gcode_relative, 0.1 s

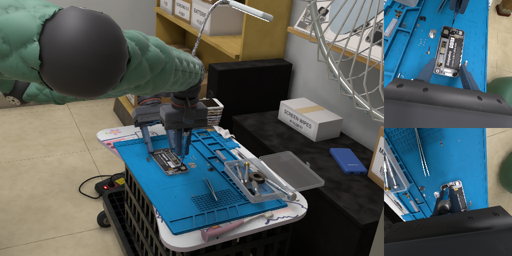R 774 -4 74, 1 0 -100, -97 -25 -1, 10. L 729 105 24, 22 -64 -74, -94 -33 0, 57. Base. Camera 645 -1005 618, 14 89 -43, 99 -12 6

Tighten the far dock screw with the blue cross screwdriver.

T1 G91 G1 X0.0 Y0.0 Z0.0 A0.0 B0.0 C11.0 S0.3
T2 G91 G1 X0.0 Y0.0 Z0.0 A0.0 B0.0 C0.0 S56.7
